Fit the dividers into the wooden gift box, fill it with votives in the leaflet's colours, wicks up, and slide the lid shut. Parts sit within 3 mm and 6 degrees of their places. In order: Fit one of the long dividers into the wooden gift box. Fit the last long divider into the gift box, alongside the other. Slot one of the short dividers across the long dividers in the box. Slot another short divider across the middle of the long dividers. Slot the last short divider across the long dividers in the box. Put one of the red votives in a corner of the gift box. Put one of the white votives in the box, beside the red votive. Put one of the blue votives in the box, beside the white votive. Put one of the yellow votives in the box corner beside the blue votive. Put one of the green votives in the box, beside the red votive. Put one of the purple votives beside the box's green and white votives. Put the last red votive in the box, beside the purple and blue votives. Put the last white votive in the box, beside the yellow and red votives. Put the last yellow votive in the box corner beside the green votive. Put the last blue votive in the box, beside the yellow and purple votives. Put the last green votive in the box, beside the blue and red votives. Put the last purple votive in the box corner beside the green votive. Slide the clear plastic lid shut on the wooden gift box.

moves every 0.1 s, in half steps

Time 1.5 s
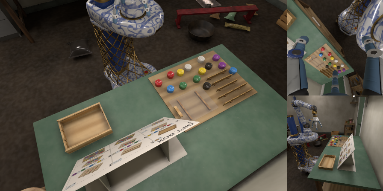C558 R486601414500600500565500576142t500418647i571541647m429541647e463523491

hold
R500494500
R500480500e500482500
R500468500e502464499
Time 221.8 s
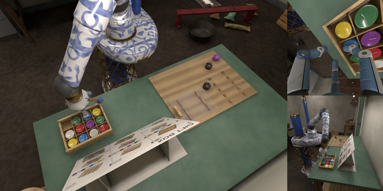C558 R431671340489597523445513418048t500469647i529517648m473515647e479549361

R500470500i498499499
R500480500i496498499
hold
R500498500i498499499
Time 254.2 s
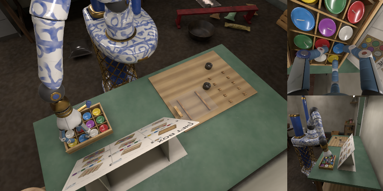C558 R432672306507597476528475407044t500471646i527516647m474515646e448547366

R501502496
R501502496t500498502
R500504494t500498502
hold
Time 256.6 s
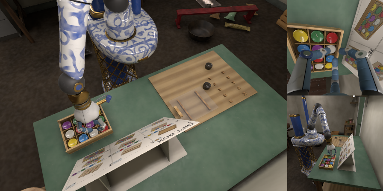C558 R453663312506598482505482402028t500477645i518510645m481511645e465538370

R605494535511526495500
R605496535511524495500i503502501
R606496537511524495500
R606498537511524495500
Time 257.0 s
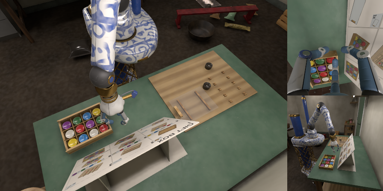C558 R476662320507599489486490402037t500473646i523513646m477513647e481534374

R603498536509524495500e572494521
R605498535509524495500
R606498537511524495500
R605498535511524495500
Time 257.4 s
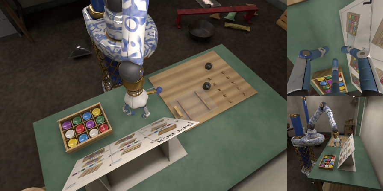C558 R498662329508600495468498405037t500473646i523513647m477514647e496533379

R605498535509524493500
R606500537509524493500
R604500538509524495500
R606498537511524495500
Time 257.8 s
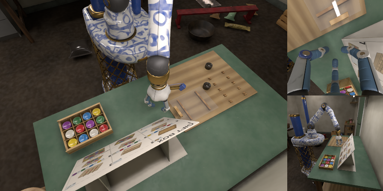C558 R521662337511599500451505413037t500473646i523513647m477514647e507534386

R605498535511524495500
R603500536509524495500
R604500538509524493500
R604500538509524493500
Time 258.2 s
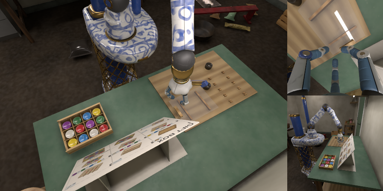C558 R543662346514599505437513424037t500473646i523513647m477514647e517536392

R603500536509524495500e545520529
R605500535509524495500e545522529
R604502538510524493500e540522526
R595502534509524493500
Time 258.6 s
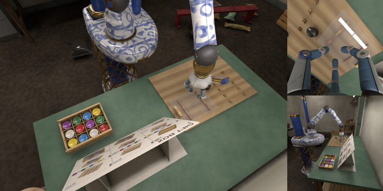C558 R565662354518598509424520438037t500473646i523513647m477514647e527541398

R587502530509524493500
R571502524509524493500
R553502519509522493500
R532502512507516496500
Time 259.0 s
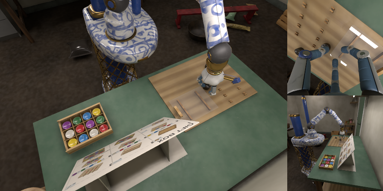C558 R579663359523597512416526453037t500473646i523513647m477514647e532545401

R516502506505510496500
R507502502501506498500
hold
hold
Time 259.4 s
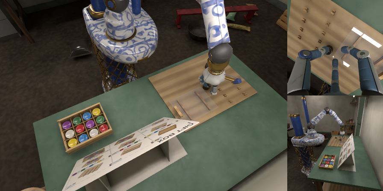C558 R580663360525596512414527456037t500473646i523513647m477514647e533546401

R500498500
B500499500
B500492500
B501481500
B502468500
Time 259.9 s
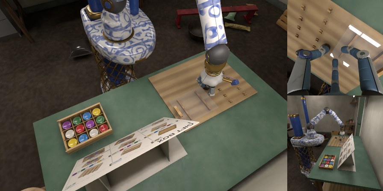C558 R576663357524596512414527456037t500473646i523513647m477514647e530546400

B503456500
B503448500
B504443500
B504442500
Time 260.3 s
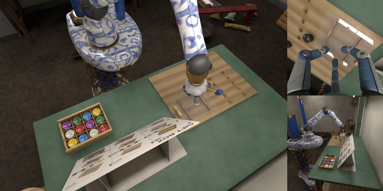C558 R556663346525596512414527456037t500473646i523513647m477514647e511546389

B503444500
R500500500 B503450500
B503459500
B502471500
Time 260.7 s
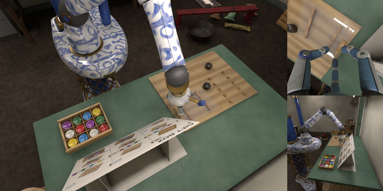C558 R539663335525596512414528456037t500473646i523513647m477514647e493546378

B501486500
hold
hold
hold
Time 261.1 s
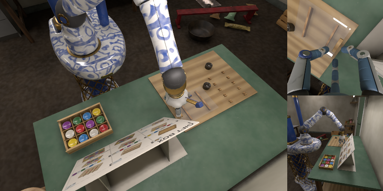C558 R538663334525596512414527456037t500473646i523513647m477514647e490546376

hold
hold
R506522498
R510544497
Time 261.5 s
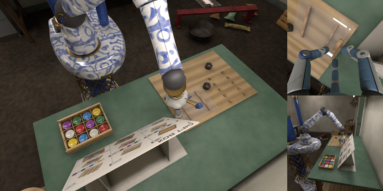C558 R538666334524596512414527456037t500473646i523513647m477514647e491547375

R507554496
R501552498
R500538500
R500524500
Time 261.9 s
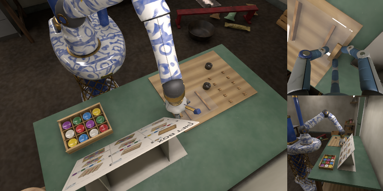C558 R539676334524596512414527456037t500473646i523513647m477514647e494554371

hold
R500502500
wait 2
Rt500504500i496498500m505497500
hold
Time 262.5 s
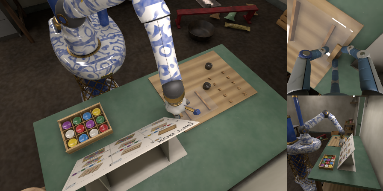C558 R539677334525596512414527456036t500474646i523513647m477513647e494555371

Rt500504500i496498500
Rt500504500i496497500m505497500
Rt500504500i496497500m505497500
Rt500504500i496497500m505497500
